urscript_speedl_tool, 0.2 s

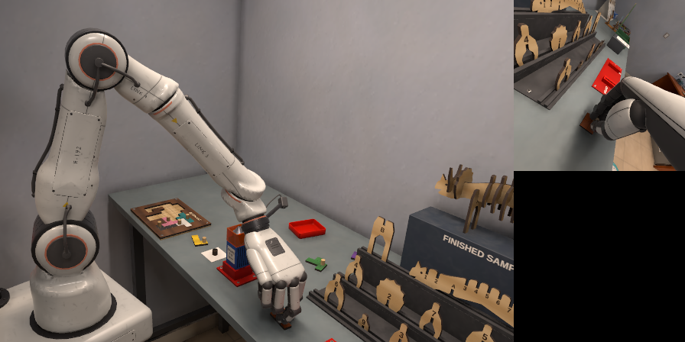R 85 636 813, 0 100 0, 60 0 -80, 1, tips 21 54 177, 34 75 179, 9 79 178, -14 57 93, -30 56 84. Base. Camera 665, 2 34 94, 100 -5 0

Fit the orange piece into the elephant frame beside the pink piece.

speedl(in_tool([-0.003, -0.003, -0.023, 0.00, 0.00, 0.00]), a=5)
rq_move(255)
set_thumb([0.000, 0.000, 0.000])
set_index([0.000, 0.000, 0.000])
set_middle([0.000, 0.000, 0.000])
set_ring([0.005, -0.005, -0.005])
set_little([0.001, 0.005, -0.012])
set_base([0.000, 0.000, 0.00])
